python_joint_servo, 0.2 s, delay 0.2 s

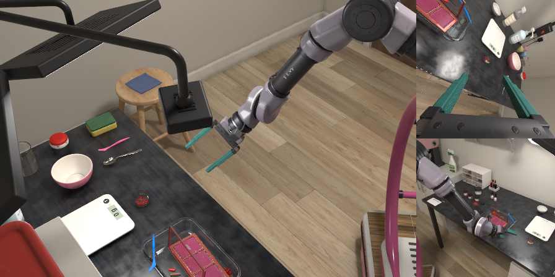R joints 116 58 10 92 104 29 -30, 78 -860 159, 25 -73 -64, -36 -68 63, 80. Camera 1121 -650 1199, -73 -13 -67, -13 99 -4
arm.servo_j([2.029, 1.018, 0.181, 1.598, 1.815, 0.499, -0.532])
arm.gripper.move(0.080)

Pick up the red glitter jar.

arm.servo_j([2.041, 1.187, 0.259, 1.455, 1.974, 0.580, -0.304])
